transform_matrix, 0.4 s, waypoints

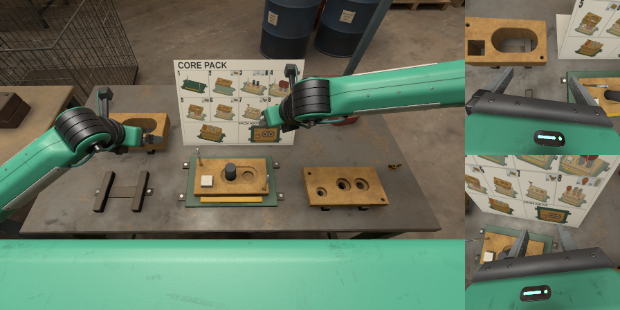R 550 -117 197, 50 18 -84, 33 -94 0, 56. L 508 271 174, 56 -10 -82, -17 -99 0, 110. Base. Head 0 57. Camera 125 0 670, 54 0 -84, 0 -100 0
right matrix: 0.796 0.335 0.505 0.550 0.280 -0.942 0.184 -0.117 0.537 -0.005 -0.843 0.197; gripper: 0.056
left matrix: 0.809 -0.169 0.563 0.508 -0.137 -0.986 -0.099 0.271 0.571 0.003 -0.821 0.174; gripper: 0.110
base: 0.000 0.000 0.000
head: 0.000 0.995

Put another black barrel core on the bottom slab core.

right matrix: 0.855 0.142 0.498 0.643 0.122 -0.990 0.072 -0.235 0.503 -0.001 -0.864 0.196; gripper: 0.059
left matrix: 0.810 -0.169 0.562 0.508 -0.137 -0.986 -0.098 0.271 0.571 0.002 -0.821 0.174
head: 0.000 0.993
